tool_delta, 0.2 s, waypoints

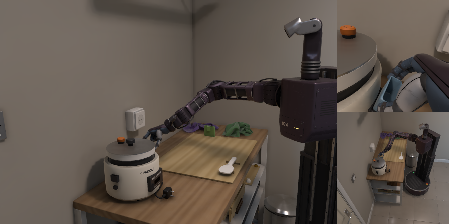R -95 437 1227, -36 81 -46, -88 -13 46, 40, tips 12 11 104, 20 64 105, 6 64 105, -9 36 47, -19 35 42. Base. Camera 588, -1 22 97, 100 3 0

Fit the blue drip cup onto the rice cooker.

R501500505503494501485t502524495i499487498m499488496r500500500l500500500 B500500500
